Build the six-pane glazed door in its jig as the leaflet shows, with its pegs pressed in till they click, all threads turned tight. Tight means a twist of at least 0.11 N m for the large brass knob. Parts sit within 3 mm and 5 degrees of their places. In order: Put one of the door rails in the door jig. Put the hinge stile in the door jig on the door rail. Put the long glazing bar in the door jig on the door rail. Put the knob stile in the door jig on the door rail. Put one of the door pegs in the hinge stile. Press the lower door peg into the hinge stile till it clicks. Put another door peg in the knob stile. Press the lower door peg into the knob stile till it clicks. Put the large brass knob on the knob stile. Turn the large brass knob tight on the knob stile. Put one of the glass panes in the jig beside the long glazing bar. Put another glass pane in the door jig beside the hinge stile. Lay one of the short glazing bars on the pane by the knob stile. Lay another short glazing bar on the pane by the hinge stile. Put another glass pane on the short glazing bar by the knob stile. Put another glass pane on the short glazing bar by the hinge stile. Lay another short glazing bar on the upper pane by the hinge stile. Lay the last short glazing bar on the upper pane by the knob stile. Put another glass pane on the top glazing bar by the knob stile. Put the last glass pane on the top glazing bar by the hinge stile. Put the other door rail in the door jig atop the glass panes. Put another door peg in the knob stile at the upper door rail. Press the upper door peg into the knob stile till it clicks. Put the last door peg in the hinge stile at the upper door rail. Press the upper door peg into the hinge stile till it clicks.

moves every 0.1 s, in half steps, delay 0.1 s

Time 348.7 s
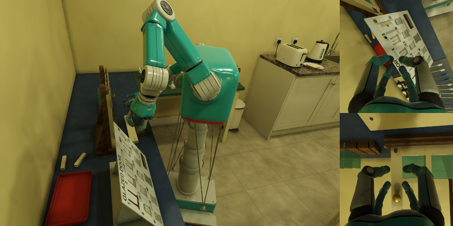C533 R446672527418554480479440423042t500473623i527500623m500528623r473500623e512644605 L482613398472594519587516547019t500516623i517500623m500484623r483500623e495528452

R519512570506504463500
R519512568506504463500
R519510566508504463500
R517508565508502463500
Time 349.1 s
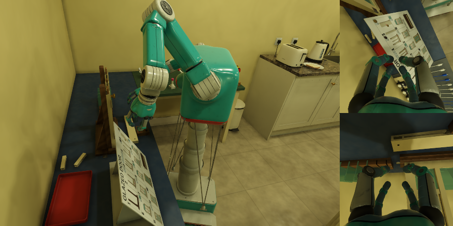C533 R451676544438578487459454421042t500473623i527500623m500528623r472500623e512633618 L482613398472594519587516547019t500516623i517500623m500484623r483500623e495528452

R515508563506502463500
R512508559506502463500
R512508553508502463500
R511510549508502463500
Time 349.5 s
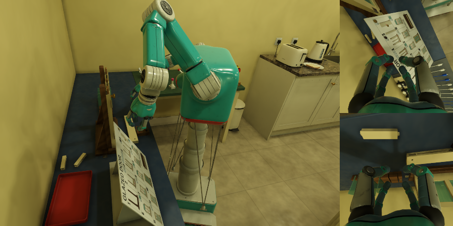C533 R455679557462592492448471419042t500473623i527500623m500528623r472500623e512625624 L482613398472594519587516547019t500516623i517500623m500484623r483500623e495528452

R509514543508502463500
R508516535508502463500
R507520525508500465500
R504522518507500471500
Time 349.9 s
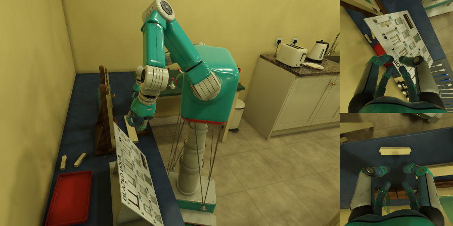C533 R457682565485599497442489419042t500473623i527500623m500528623r472500623e509622623 L482613398472594519587516547019t500516623i517500623m500484623r483500623e495528452

R503520510506500477500
R502516504505500485500
R500508500503500494500
hold
